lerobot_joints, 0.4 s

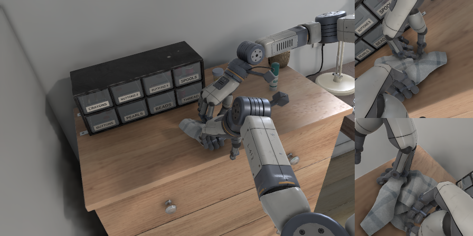R joints 56 61 -64 101 82 -41 -11, 499 -166 15, 14 13 -98, 71 68 19, 6, tips 16 39 122, 21 60 125, 4 60 125, -13 55 122, -28 57 109. L joints 68 23 -75 100 55 -66 29, 453 -54 21, -1 -1 -100, -69 72 0, 40, tips 15 -19 124, 21 -74 125, 4 -74 125, -12 -75 122, -27 -77 109. Torso joints 623. Camera 386 472 558, 26 -74 -62, -96 -24 -12
{"right_j1.pos": 56.3, "right_j2.pos": 60.7, "right_j3.pos": -64.3, "right_j4.pos": 100.6, "right_j5.pos": 81.8, "right_j6.pos": -41.1, "right_j7.pos": -11.2, "right_grip.pos": 6, "right_thumb_x.pos": 15.7, "right_thumb_y.pos": 39.0, "right_thumb_z.pos": 122.5, "right_index_x.pos": 20.5, "right_index_y.pos": 59.6, "right_index_z.pos": 124.7, "right_middle_x.pos": 3.9, "right_middle_y.pos": 59.9, "right_middle_z.pos": 125.1, "right_ring_x.pos": -12.6, "right_ring_y.pos": 55.2, "right_ring_z.pos": 121.8, "right_little_x.pos": -27.6, "right_little_y.pos": 57.2, "right_little_z.pos": 108.8, "left_j1.pos": 68.2, "left_j2.pos": 23.2, "left_j3.pos": -75.4, "left_j4.pos": 99.9, "left_j5.pos": 54.7, "left_j6.pos": -65.6, "left_j7.pos": 29.0, "left_grip.pos": 42, "left_thumb_x.pos": 14.7, "left_thumb_y.pos": -19.0, "left_thumb_z.pos": 124.3, "left_index_x.pos": 20.9, "left_index_y.pos": -74.3, "left_index_z.pos": 125.2, "left_middle_x.pos": 4.1, "left_middle_y.pos": -74.1, "left_middle_z.pos": 124.8, "left_ring_x.pos": -12.4, "left_ring_y.pos": -75.0, "left_ring_z.pos": 121.7, "left_little_x.pos": -27.2, "left_little_y.pos": -76.8, "left_little_z.pos": 108.8, "t1.pos": 622.8}

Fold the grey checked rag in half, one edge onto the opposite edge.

{"right_j1.pos": 56.8, "right_j2.pos": 59.6, "right_j3.pos": -64.6, "right_j4.pos": 99.4, "right_j5.pos": 81.9, "right_j6.pos": -42.2, "right_j7.pos": -11.3, "right_grip.pos": 30, "right_thumb_x.pos": 14.6, "right_thumb_y.pos": 22.8, "right_thumb_z.pos": 124.6, "right_index_x.pos": 20.7, "right_index_y.pos": 71.0, "right_index_z.pos": 124.9, "right_middle_x.pos": 3.8, "right_middle_y.pos": 70.2, "right_middle_z.pos": 125.1, "right_ring_x.pos": -12.6, "right_ring_y.pos": 65.6, "right_ring_z.pos": 121.8, "right_little_x.pos": -27.6, "right_little_y.pos": 68.7, "right_little_z.pos": 110.0, "left_j1.pos": 68.2, "left_j2.pos": 23.2, "left_j3.pos": -75.4, "left_j4.pos": 99.8, "left_j5.pos": 54.7, "left_j6.pos": -65.6, "left_j7.pos": 29.0, "left_grip.pos": 42, "left_thumb_x.pos": 14.7, "left_thumb_y.pos": -19.1, "left_thumb_z.pos": 123.7, "left_index_x.pos": 20.9, "left_index_y.pos": -75.0, "left_index_z.pos": 125.1, "left_middle_x.pos": 4.1, "left_middle_y.pos": -74.3, "left_middle_z.pos": 124.9, "left_ring_x.pos": -12.4, "left_ring_y.pos": -74.9, "left_ring_z.pos": 121.7, "left_little_x.pos": -27.2, "left_little_y.pos": -76.9, "left_little_z.pos": 108.8, "t1.pos": 622.6}
